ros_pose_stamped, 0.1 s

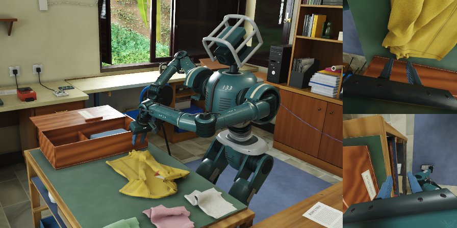R 243 -420 64, 22 3 -98, -96 -17 -22, 40. L 457 -176 99, 0 -36 -93, 100 -1 1, 35. Base. Camera 1235 1148 764, -56 -76 -32, -81 58 3
right_pose: {position: {x: 0.2432, y: -0.4201, z: 0.0642}, orientation: {x: -0.762, y: 0.638, z: -0.073, w: 0.081}}
right_gripper: {position: 0.0399}
left_pose: {position: {x: 0.4568, y: -0.1763, z: 0.0992}, orientation: {x: 0.700, y: 0.690, z: -0.128, w: 0.133}}
left_gripper: {position: 0.0347}
base: {forward: 0.0000, left: 0.0000, turn_left: 0.000}

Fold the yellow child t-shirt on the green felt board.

right_pose: {position: {x: 0.2367, y: -0.4217, z: 0.0429}, orientation: {x: -0.773, y: 0.613, z: -0.107, w: 0.125}}
left_pose: {position: {x: 0.4570, y: -0.1826, z: 0.0932}, orientation: {x: 0.701, y: 0.692, z: -0.124, w: 0.124}}
